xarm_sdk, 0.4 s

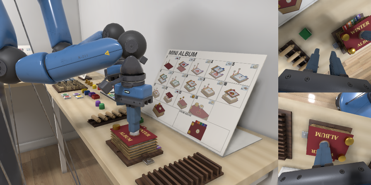R 481 -188 74, 0 0 -100, -84 55 0, 0. L 429 -47 107, 10 -13 -99, -14 -98 12, 30. Base. Camera 532 -716 317, -6 96 -26, 100 6 -2
right.set_servo_cartesian([481.4, -187.6, 74.3, -180.0, 0.1, -123.2])
right.set_gripper_position(0)
left.set_servo_cartesian([429.2, -46.8, 107.3, 173.2, -6.8, -7.4])
left.set_gripper_position(274)
base.move(0.0, 0.0, 0.0)

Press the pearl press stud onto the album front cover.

right.set_servo_cartesian([480.7, -187.9, 59.6, -180.0, 0.0, -123.3])
right.set_gripper_position(2)
left.set_servo_cartesian([429.5, -47.1, 107.3, 173.2, -6.8, -7.4])
base.move(-0.1, 0.1, 0.0)
